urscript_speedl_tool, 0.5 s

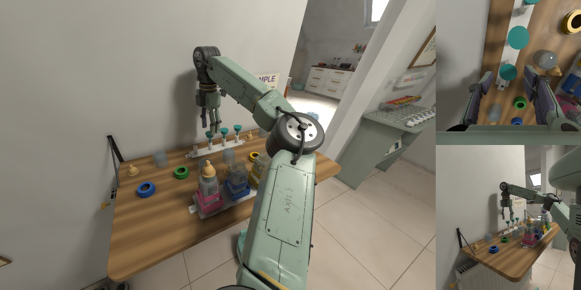R -35 283 542, 0 100 0, 64 0 -76, 60. Base. Camera 407, 0 57 82, 100 0 0

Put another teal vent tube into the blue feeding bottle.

speedl(in_tool([-0.001, -0.001, 0.026, 0.00, 0.00, 0.00]), a=5)
rq_move(145)
set_base([0.000, 0.000, 0.000])
